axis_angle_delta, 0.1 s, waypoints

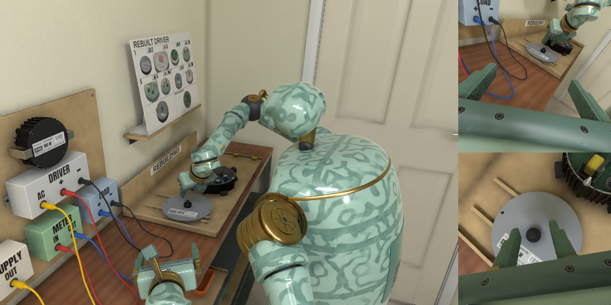R 525 -40 79, 51 -27 -82, -47 -88 0, 44. L 329 302 147, 63 -75 -19, -75 -66 10, 110. Base. Camera -96 767 677, 46 -79 -40, -86 -51 3

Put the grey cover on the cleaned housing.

right position: 0.0 0.9 -0.4; rotation: 0.16 -0.15 -0.97 1.4
left position: -0.1 -0.1 0.0
base: 0.0 0.0 0.0
